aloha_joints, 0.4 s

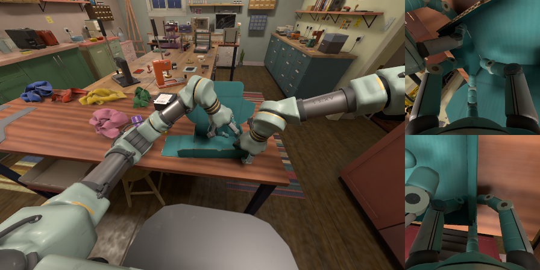R joints 118 27 -128 116 -106 59 3, 485 -105 25, 21 11 -97, -38 -90 -19, 17, tips 0 -16 146, 15 9 147, -13 9 147. L joints 69 14 -50 94 -142 108 134, 550 -51 87, 16 -54 -82, -16 81 -56, 33, tips 0 25 146, 21 -12 146, -21 -13 147. Torso joints 289. Base. Camera 109 11 470, 72 11 -68, 14 -99 0
[1.199, 0.247, -0.877, 1.633, -2.482, 1.886, 2.342, 0.23, 0.000, 0.025, 0.146, 0.021, -0.012, 0.146, -0.021, -0.013, 0.147, 2.057, 0.464, -2.231, 2.025, -1.843, 1.026, 0.059, 0.12, 0.000, -0.016, 0.146, 0.015, 0.009, 0.147, -0.013, 0.009, 0.147, 0.289, 0.000, 0.000, 0.000]

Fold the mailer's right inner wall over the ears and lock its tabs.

[1.410, 0.337, -1.075, 1.557, -2.230, 1.960, 1.622, 0.25, 0.000, 0.026, 0.146, 0.022, -0.013, 0.146, -0.023, -0.013, 0.147, 2.056, 0.464, -2.231, 2.024, -1.843, 1.025, 0.060, 0.11, 0.000, -0.016, 0.146, 0.014, 0.008, 0.147, -0.013, 0.009, 0.147, 0.289, 0.000, 0.000, 0.000]
